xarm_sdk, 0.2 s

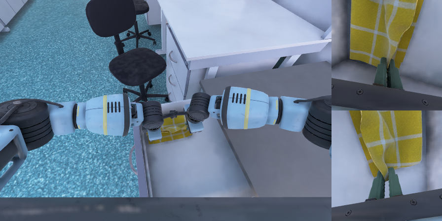R 535 -105 672, 20 5 -98, 96 20 20, 10. L 502 51 671, 20 4 -98, -96 -19 -20, 4. Base. Head 0 54. Camera 199 0 1265, 58 0 -81, 0 -100 0
right.set_servo_cartesian([535.0, -105.3, 672.3, 168.3, -0.3, 101.9])
right.set_gripper_position(74)
left.set_servo_cartesian([502.3, 51.1, 671.4, -168.2, -0.2, -78.8])
left.set_gripper_position(30)
base.move(0.0, 0.0, 0.0)
head.move(-0.1, 54.5)

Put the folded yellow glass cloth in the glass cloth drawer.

right.set_servo_cartesian([527.6, -106.1, 664.2, 167.4, -0.2, 101.9])
right.set_gripper_position(33)
left.set_servo_cartesian([495.3, 49.4, 663.5, -167.2, 0.1, -78.8])
left.set_gripper_position(47)
base.move(-0.1, 0.0, 0.0)
